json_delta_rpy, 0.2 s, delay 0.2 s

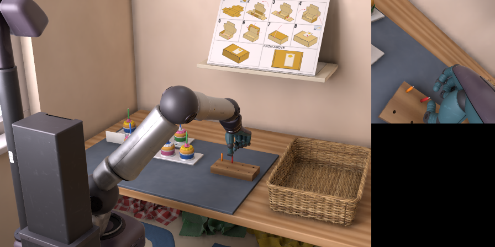R 602 -172 69, 0 0 -100, 100 6 0, 10, tips 17 30 107, 18 64 108, 7 44 74, -10 40 66, -22 39 59. Camera -892 -821 830, 81 46 -37, 49 -87 -2

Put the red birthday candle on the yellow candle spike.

{"arm": {"position": {"x": -0.9, "y": 0.9, "z": -12.5}}}
